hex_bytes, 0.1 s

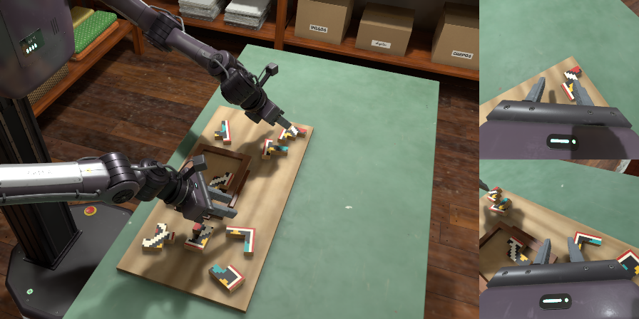R -13 778 652, 75 63 22, 28 0 -96, 33. L 121 782 968, 55 74 38, 57 0 -82, 55. Base. Camera 1668, 1 70 72, 100 -2 0

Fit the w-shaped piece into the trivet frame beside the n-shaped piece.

8038808227057F68D1B277F28657F49037F96E57F3800800800
